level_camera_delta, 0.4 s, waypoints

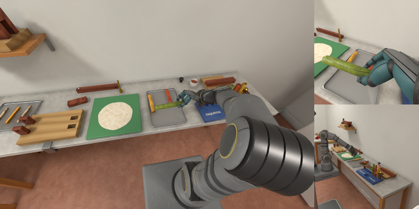R 108 475 408, -58 81 -10, -16 0 99, 11, tips 12 23 105, 13 55 106, 6 37 56. Base. Head -10 50. Camera 630, 0 77 64, 100 0 0

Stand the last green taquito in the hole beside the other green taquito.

R564464528503520457489t500505499i501495499m500500500 B500500500 E500500
